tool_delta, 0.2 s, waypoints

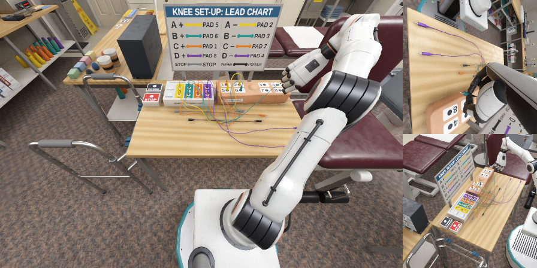R 441 467 633, -5 84 54, -75 32 -57, 0, tips 24 54 155, 27 79 157, 9 64 89, -14 61 80, -31 59 72. Base. Head 0 54. Camera 625, 0 81 58, 100 0 0

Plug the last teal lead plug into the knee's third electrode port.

R481496511504487514500t502519489i503481488m500500501r500500500l501500500 B500500500 E497498
